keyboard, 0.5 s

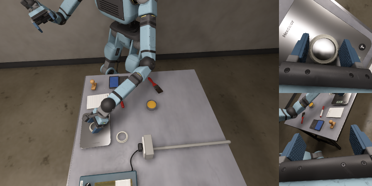R -551 468 860, 64 37 -68, -77 26 -58, 94. L -253 784 350, -56 76 -33, -51 0 86, 64. Camera 837, 1 80 60, 100 -1 0

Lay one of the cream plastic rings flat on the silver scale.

L> a1 f8 z18
